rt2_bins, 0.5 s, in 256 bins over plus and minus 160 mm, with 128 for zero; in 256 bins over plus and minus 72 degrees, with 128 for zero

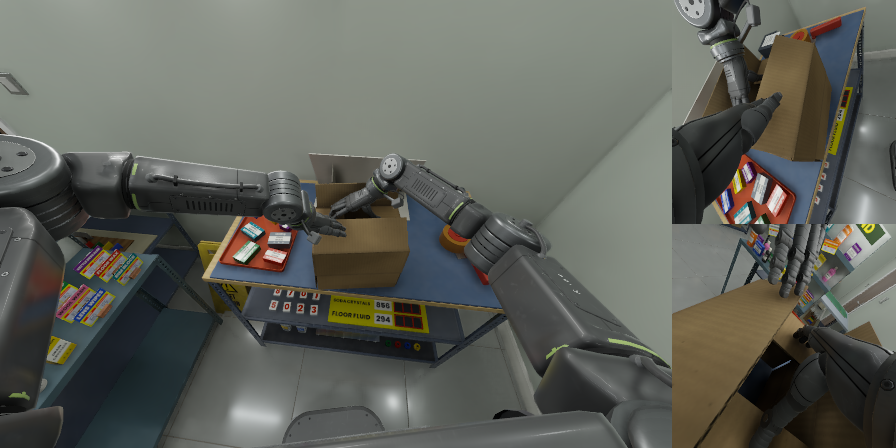R 604 -110 1054, 0 0 -100, 3 100 0, 81, tips 13 -31 89, 18 110 90, 3 111 90, -11 111 88, -26 106 69. L 473 5 1114, -13 15 -98, -67 72 19, 25, tips 47 -88 62, 23 -121 81, 4 -129 86, -15 -124 79, -33 -102 74. Base. Head -5 47. Camera 132 -8 1563, 68 -6 -73, -9 -100 0

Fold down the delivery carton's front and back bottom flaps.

0 124 118 193 128 128 128 0 128 128 127 128 128 128 128 129 127 128 128 128 128 128 128 138 128 103 128 128 128 176 128 128 128 128 128 128 128 128 128 128 130 129 128 128 128 128 128 128 128 128
